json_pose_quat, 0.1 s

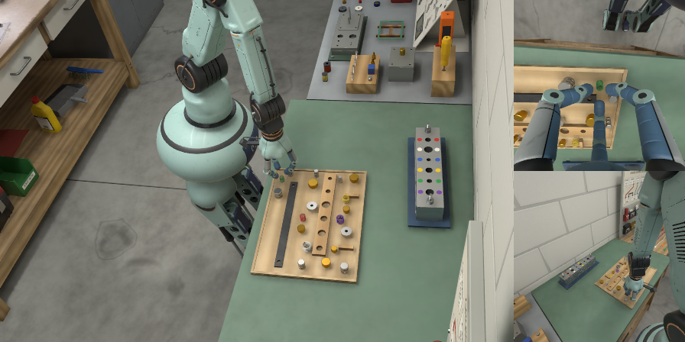R 226 -155 58, -1 0 -100, 45 90 0, 22, tips 0 -19 146, 17 10 146, -17 10 146. Base. Camera 614 -1221 1270, -27 63 -72, 96 23 -16
{"arm": {"position": [0.226, -0.155, 0.058], "rotation": [0.003, -0.229, -0.973, 0.000], "gripper": 0.022, "thumb": [0.000, -0.019, 0.146], "index": [0.017, 0.010, 0.146], "middle": [-0.017, 0.010, 0.146]}, "base": [0.000, 0.000, 0.000]}

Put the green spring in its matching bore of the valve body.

{"arm": {"position": [0.226, -0.155, 0.056], "index": [0.016, 0.009, 0.146], "middle": [-0.016, 0.010, 0.146]}}
